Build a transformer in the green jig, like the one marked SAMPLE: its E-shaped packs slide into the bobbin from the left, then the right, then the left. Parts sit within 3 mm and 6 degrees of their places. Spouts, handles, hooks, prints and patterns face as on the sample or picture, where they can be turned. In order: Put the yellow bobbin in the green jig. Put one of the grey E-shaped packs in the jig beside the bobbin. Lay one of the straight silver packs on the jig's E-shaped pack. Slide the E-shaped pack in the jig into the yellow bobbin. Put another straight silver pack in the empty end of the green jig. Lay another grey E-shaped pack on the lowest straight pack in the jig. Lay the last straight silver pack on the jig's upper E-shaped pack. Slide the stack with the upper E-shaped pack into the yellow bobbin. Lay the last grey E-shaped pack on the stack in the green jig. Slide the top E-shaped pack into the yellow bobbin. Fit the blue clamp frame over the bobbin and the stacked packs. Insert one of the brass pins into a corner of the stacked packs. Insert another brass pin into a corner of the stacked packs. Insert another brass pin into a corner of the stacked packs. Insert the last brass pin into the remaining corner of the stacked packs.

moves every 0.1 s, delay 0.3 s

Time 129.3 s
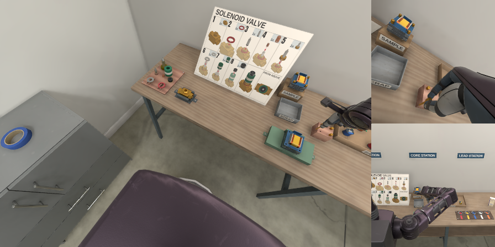C560 R622609311500600501579499561000t512532605i514549605m505538553r492534548l482534544e612541233

R480512498t504514495r500501499l500501499
R491510499
R497506500500499501500
hold
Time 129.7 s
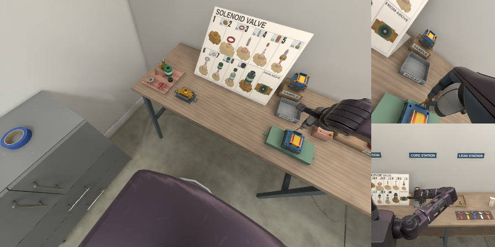C560 R603608310501600500571499571000t512532605i514549605m505538553r492534548l482534544e612540235

hold
Rr499501500
hold
R500499500
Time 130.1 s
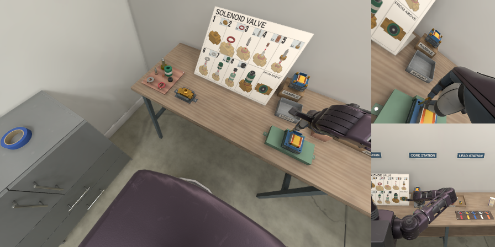C560 R601611310500600500570500572000t514532605i514549605m505538553r492535547l482535543e612542235

R502500502
R503501503
R502503503
R502504502499501499500
R501505501
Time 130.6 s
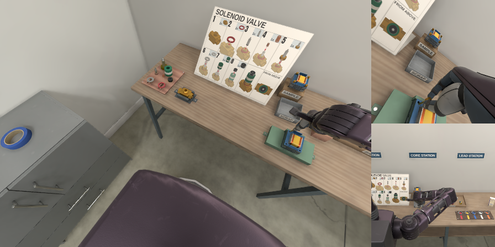C560 R602611310500600500570500572000t514532605i514549605m505538553r491536547l482535543e612542235

R499504500500500500500
hold
hold
hold
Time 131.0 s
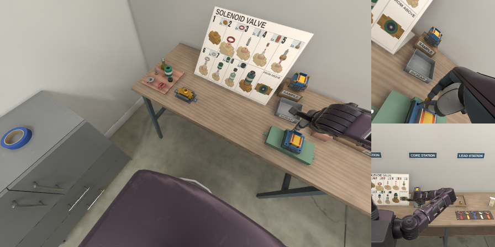C560 R603613311500600500570500571000t514532605i514549605m505538553r491536547l482535543e612543237

R499502500
R499505500t501514494
R499509500
R499512500
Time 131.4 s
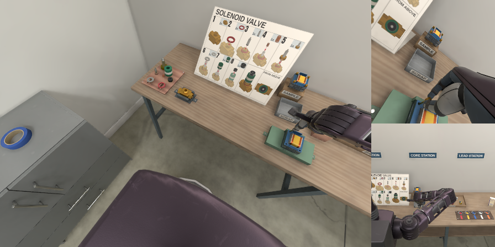C560 R603614311500600500570500571000t514532605i514549605m505538553r491536547l482535543e612543236

R499512501
R499509501
R498505500
hold
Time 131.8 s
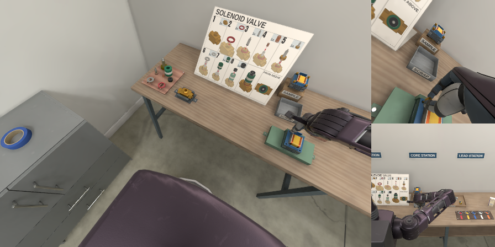C560 R603618311500600500570500571000t514532604i514549605m505538553r491536547l482535543e612546237

R499499500
hold
hold
hold
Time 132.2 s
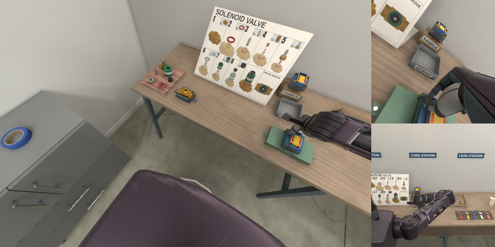C560 R602620311500600500570500571000t513532604i514549605m505538553r491536547l482535543e611547238

Rt501510497i501490497
Rt500503499i500497499
Rt500499500i500501500
Rt500497500i500503500
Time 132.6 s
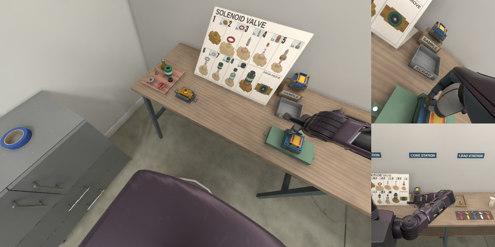C560 R602620311500600500570500571000t513532604i514549605m505538553r491536547l482535543e611547238

Rt500496500i500504500
hold
Rt500497500i500501500m500500502r500500501l500500501
Rt500497500m500498503r500499504l501498502
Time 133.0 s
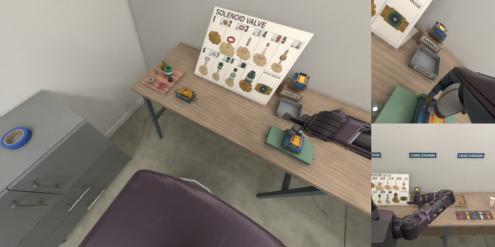C560 R602620311500600500570500571002t513530604i513551605m505537553r491536547l482535543e611547238

Ri499500500m500499506r500499503l500498504
Rm500500504r500499505l500499503
Rm500500503l500500502
R499496500m500500502r500499504l500501503
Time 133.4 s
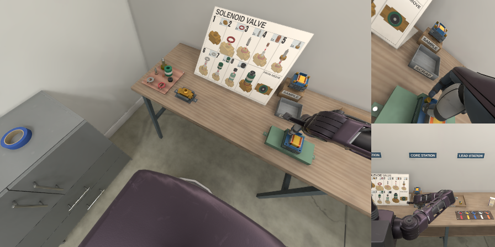C560 R603620311500600500570500571006t513526604i513553605m505536555r491535550l482534544e611547238

R499493500m500500502
R499491500m500500502r500500502l501500501
R499491500m500500502l501500501e500492499
R499494500m500500502
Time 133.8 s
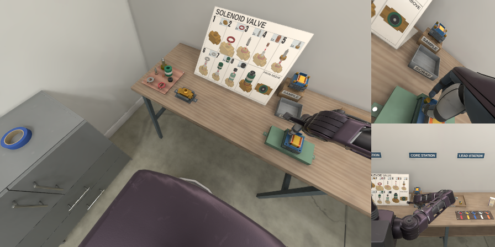C560 R603619311500600500570500572007t513525604i513553606m505536559r491534554l481534548e611547238

hold
Rm500501501l500499501
hold
hold
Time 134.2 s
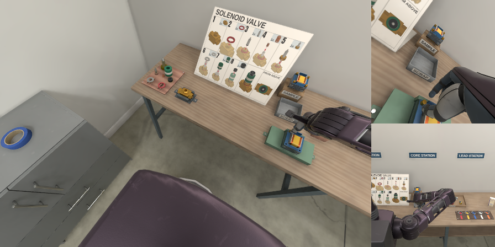C560 R603617311500600500570500572007t513525604i513553606m505536561r491534555l482534549e612545237

R502495499i500501500
R508490499500502500500
R522487499500504500500
R537488498500506499500
R551494497500508499500
R559500496500510500500e502502491
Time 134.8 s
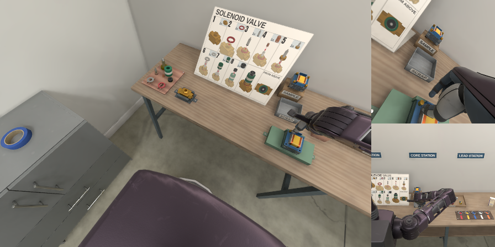C560 R603616311500600500570500571007t513525604i513554606m505537562r491534556l482533550e612544236

R560504496500510500500e501503496
R554505496500509499500e500505502
R539505497500507499500e499503503
R524504498500505499500
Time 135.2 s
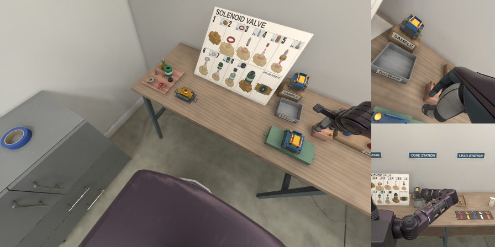C560 R624613310500600500578500563008t513525604i513554606m505537562r491534556l482533550e613543232

R510501499
hold
hold
hold
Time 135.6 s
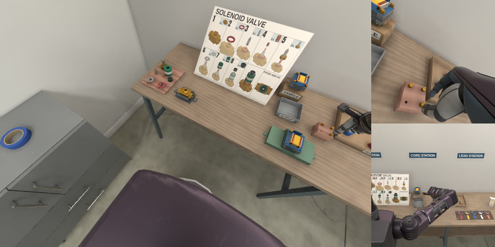C560 R641614309500600500584500554008t513525604i513554606m505537562r491534556l482533550e612544233

R499499500
R499501500
R498505499
R498510499501500500500
R498514499
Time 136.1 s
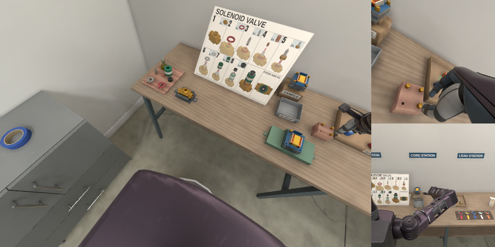C560 R642615308501600499584500554008t513525604i513554606m505537562r491534556l482533550e612545234

R498513499
R498509500500500500500
R499506499
hold
